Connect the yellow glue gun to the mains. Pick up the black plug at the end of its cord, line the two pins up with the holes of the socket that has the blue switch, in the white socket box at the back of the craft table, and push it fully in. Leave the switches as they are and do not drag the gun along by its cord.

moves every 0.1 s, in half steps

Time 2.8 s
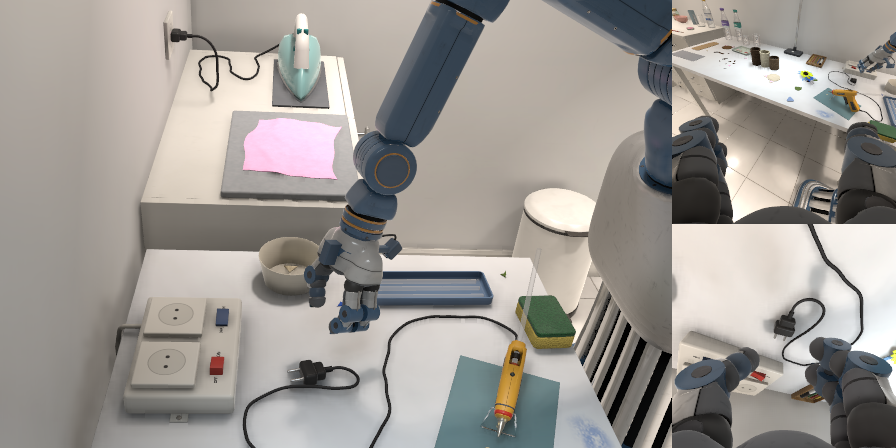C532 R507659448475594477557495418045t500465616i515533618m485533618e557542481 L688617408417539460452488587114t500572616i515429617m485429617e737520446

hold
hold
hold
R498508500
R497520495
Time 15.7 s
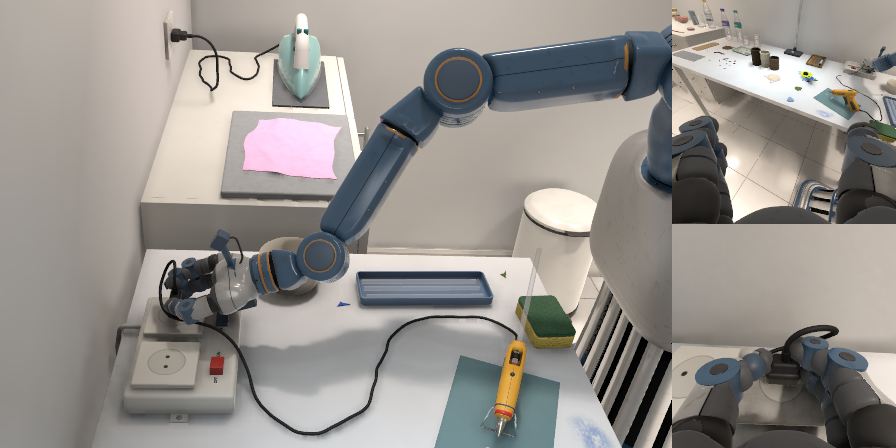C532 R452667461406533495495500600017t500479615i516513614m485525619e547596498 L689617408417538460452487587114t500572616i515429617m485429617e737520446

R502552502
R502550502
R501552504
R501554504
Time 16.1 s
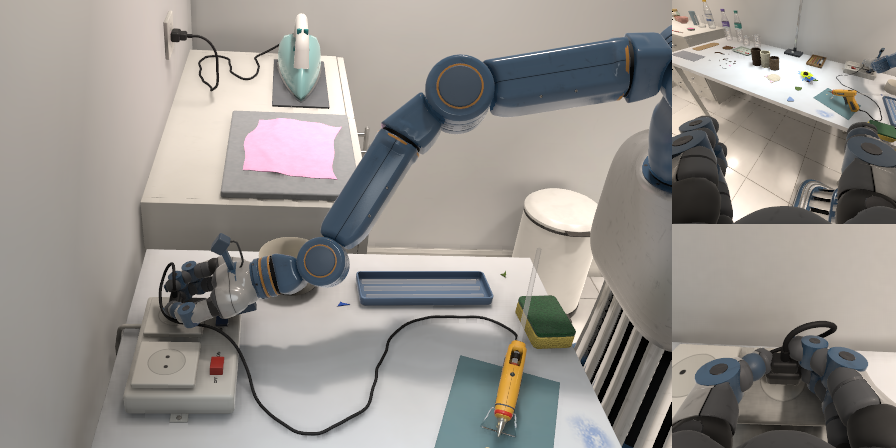C532 R452668460405532495495500600017t500479615i517512614m487526618e547599497 L689617408417538460452487587114t500572616i515429617m485429617e737520446

R501554504501498494500
hold
hold
R501542504
R501532504
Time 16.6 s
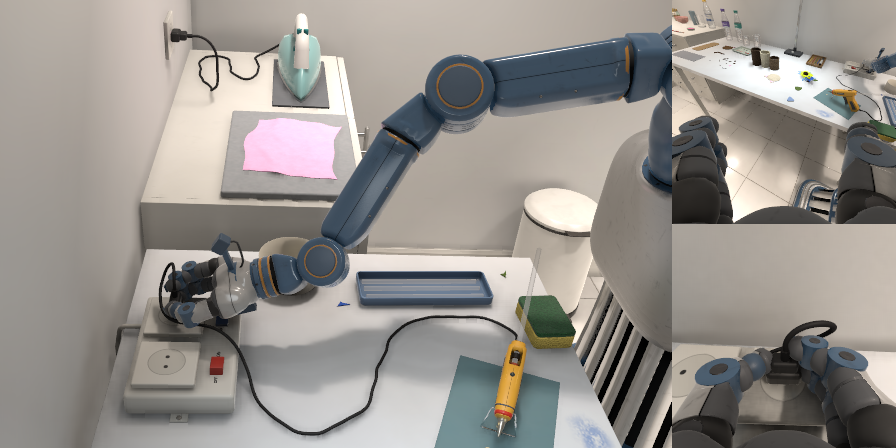C532 R452668460405532495495501600017t500479615i517512614m486526618e547598497 L689617408417538460452487587114t500572616i515429617m485429617e737520446

R501520504e501502510
R501508504e500498512
R501500504
R501494504
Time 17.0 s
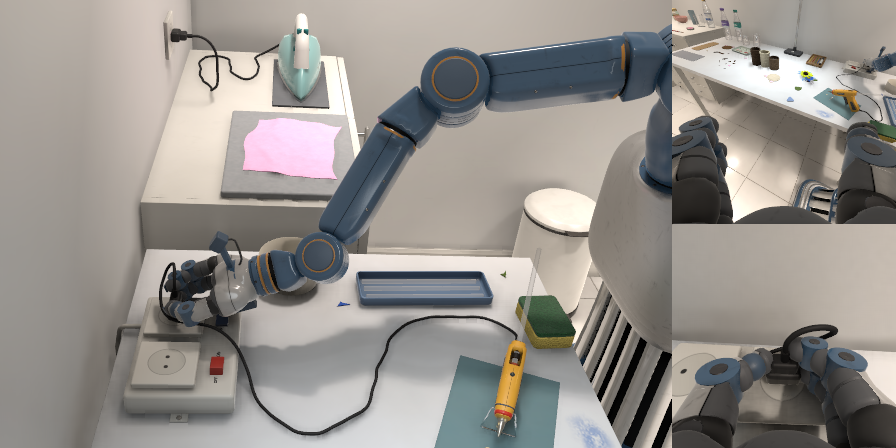C532 R452667461406534495494500600017t500479615i516512614m485525618e547596499 L688617408417539460452488587114t500572616i515429617m485429617e737520446

R501492504
hold
R501492504
hold
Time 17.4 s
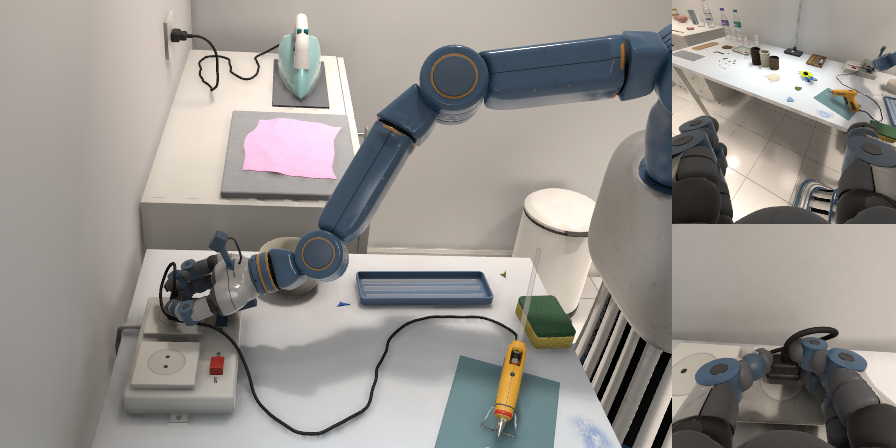C532 R452667461406535495494499600017t500479615i515512614m484525618e547595499 L688617407417539460452488587114t500572616i515429617m485429617e737520446

hold
R502496502t500521486i500491494m501476488
R502498502t500503497i500509502m501494497
Rt500479501i500528504m501516499
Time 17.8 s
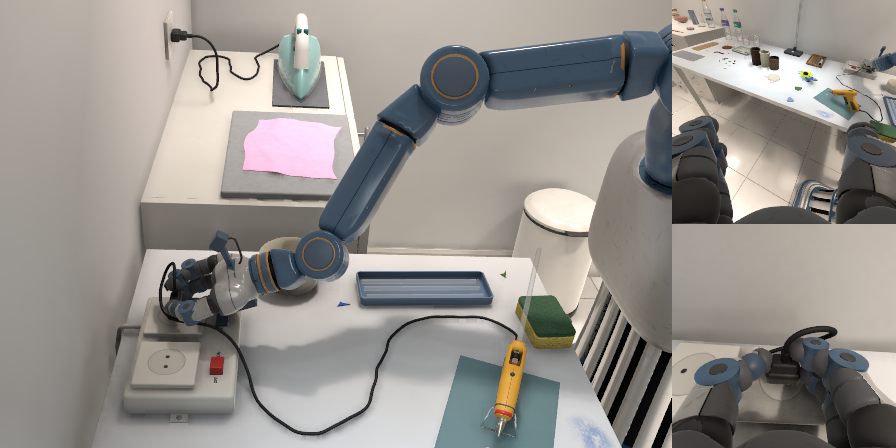C532 R452667461406535495494499600021t500477615i515516615m484526618e547595499 L688617408417539460452488587114t500572616i515429617m485429617e737520446

R502500502t500474501i500533504m501520500
R508498501t500469499m501525498
R518494501t500480499i500521500m500516499
R530484502i500517498
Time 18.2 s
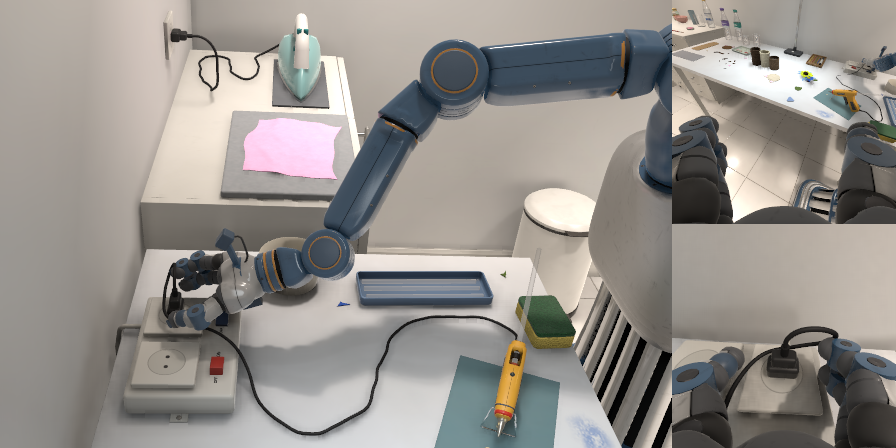C532 R455666461406534494494500600073t500449616i515543618m485548618e547594501 L688617407417539460452488587114t500572616i515429617m485429617e737520446

R544474504t500498500i500515498m500503500
R552458505i500513498
R558444502i500504499
R556434502t500501500i500497500
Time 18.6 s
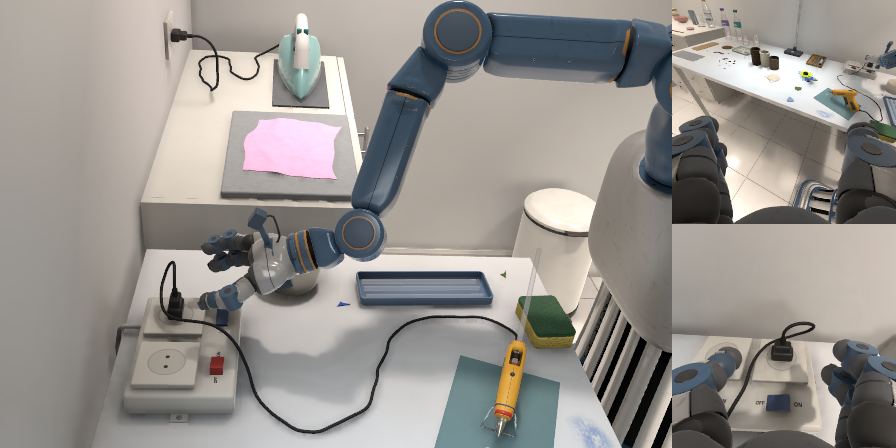C532 R467656462406534494494500600081t500448616i515554616m485550618e546582507 L688617408417539460452488587114t500572616i515429617m485429617e737520446

R548432503i500495501
R538438503e509440520
R528448500
R518462501
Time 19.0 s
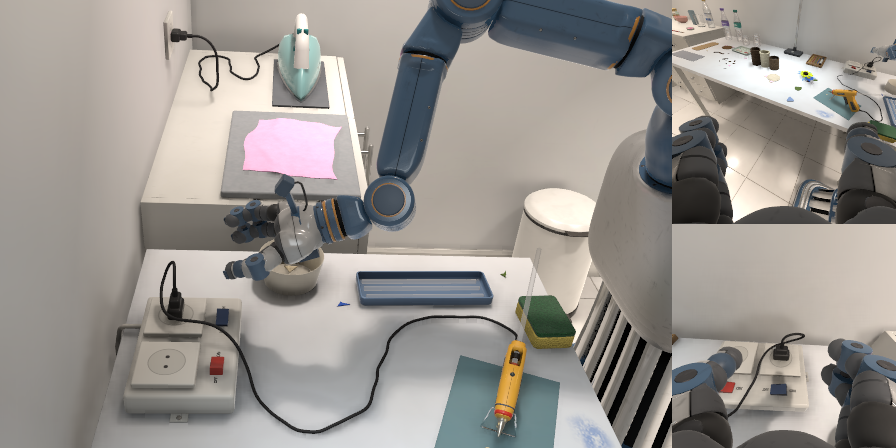C532 R475643462406534494494500600078t500449616i515550617m485550618e548568511 L688617408417539460452488587114t500572616i515429617m485429617e737520446

R512476500
R506488501
hold
hold
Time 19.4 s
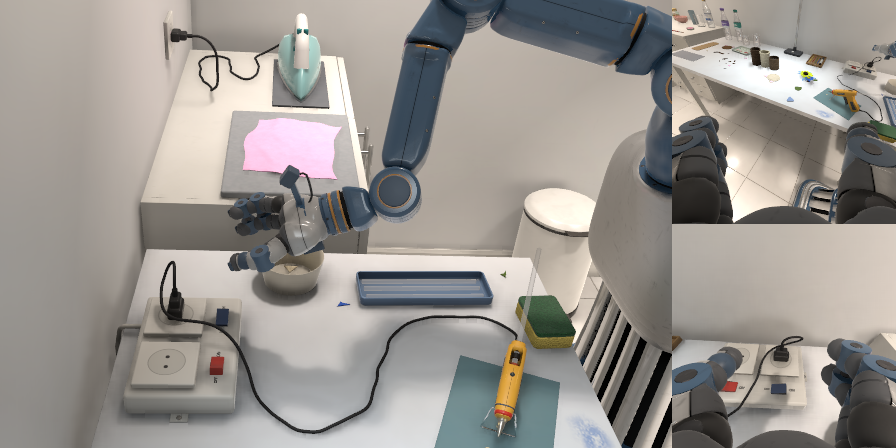C532 R476641462406534494494500600078t500449616i515550617m485550618e549564511 L688617408417539460452488587114t500572616i515429617m485429617e737520446

hold
hold
hold
hold
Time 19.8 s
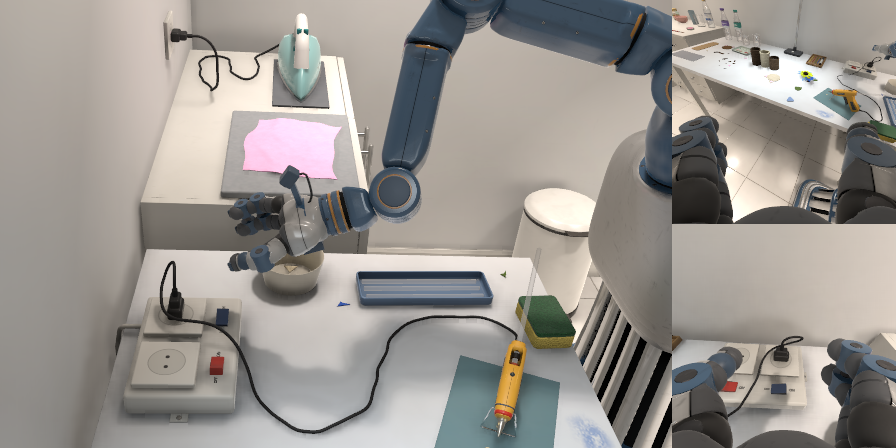C532 R476641462406534494494500600078t500449616i515550617m485550618e549565511 L688617408417539460452488587114t500572616i515429617m485429617e737520446

hold
R500500500
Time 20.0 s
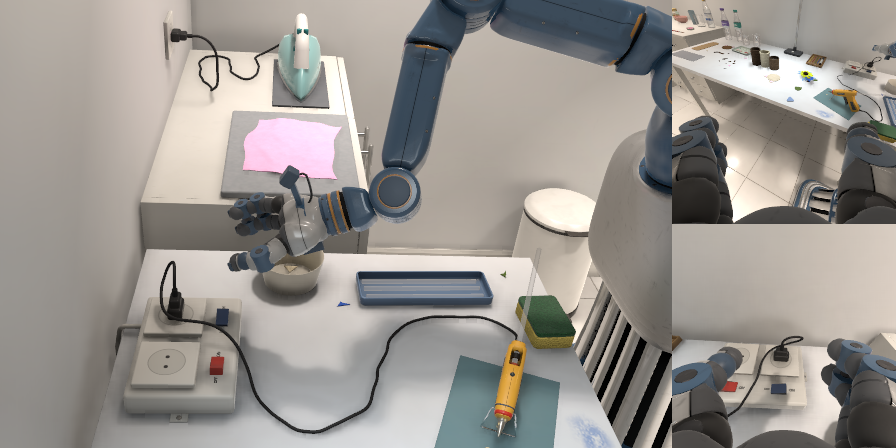C532 R476641462406534494494500600078t500449616i515550617m485550618e549565511 L688617408417539460452488587114t500572616i515429617m485429617e737520446

done
